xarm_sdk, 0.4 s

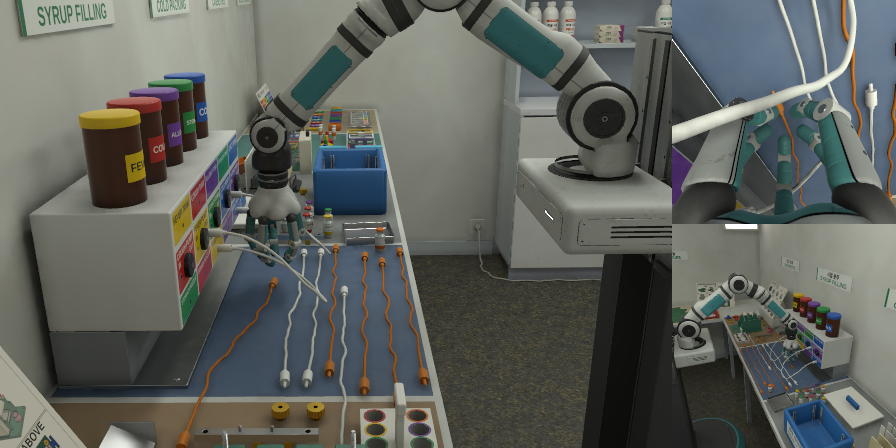R 645 -72 873, 1 -4 -100, -23 97 -4, 33, tips 0 -24 147, 24 -8 147, 15 20 147, -14 20 147, -22 -8 147. Base. Camera 496 1192 1375, 2 -94 -33, -100 -2 -2
arm.set_servo_cartesian([645.2, -71.8, 872.5, -177.8, -0.1, -166.4])
arm.set_gripper_position(177)
arm.move_thumb(0.0, -24.1, 146.6)
arm.move_index(23.9, -7.7, 146.6)
arm.move_middle(14.6, 20.1, 146.8)
arm.move_ring(-13.9, 20.1, 146.5)
arm.move_little(-22.3, -7.6, 146.6)
base.move(0.0, 0.0, 0.0)

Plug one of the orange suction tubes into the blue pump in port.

arm.set_servo_cartesian([646.3, -72.6, 868.5, -178.0, -0.1, -168.5])
arm.set_gripper_position(176)
arm.move_thumb(0.0, -24.1, 146.2)
arm.move_index(23.9, -8.0, 146.4)
arm.move_middle(14.7, 20.4, 147.0)
arm.move_ring(-14.2, 19.5, 146.6)
arm.move_little(-22.8, -7.9, 146.8)
base.move(0.1, 0.0, 0.0)
